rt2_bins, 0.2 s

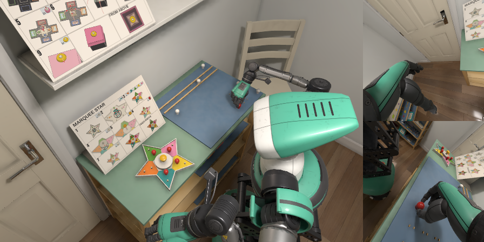R 205 -488 39, 0 0 -100, 51 86 0, 10, tips 15 29 125, 15 64 126, 7 43 74, -10 40 66, -22 39 59. L 381 371 427, 0 0 -100, -99 -16 0, 96, tips 15 12 123, 21 -106 124, 4 -106 125, -13 -107 122, -28 -104 102. Base. Camera 317 569 1158, 13 -61 -78, -98 -20 0

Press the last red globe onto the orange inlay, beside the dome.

0 129 128 130 128 128 128 255 129 134 126 128 123 127 128 128 127 128 128 125 129 128 126 128 128 128 128 128 128 0 128 128 128 128 128 128 128 128 128 128 128 128 128 128 128 128 128 128
